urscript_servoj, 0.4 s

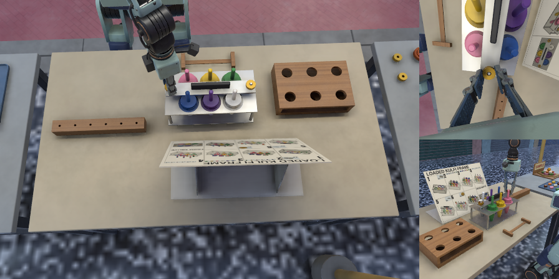R joints 8 23 30 126 -20 36 -76, 394 112 153, 0 -1 -100, 93 37 0, 28. Torso joints 405. Base. Camera 866 207 1022, -32 2 -95, 5 100 1
servoj([0.1480, 0.4048, 0.5155, 2.1928, -0.3521, 0.6238, -1.3246])
rq_move(203)
set_torso([0.405])
set_base([0.000, 0.000, 0.0000])

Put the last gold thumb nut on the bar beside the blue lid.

servoj([-0.0419, 0.3796, 0.2964, 2.1951, -0.2018, 0.5911, -0.5577])
rq_move(216)
set_base([0.000, 0.000, 0.0001])
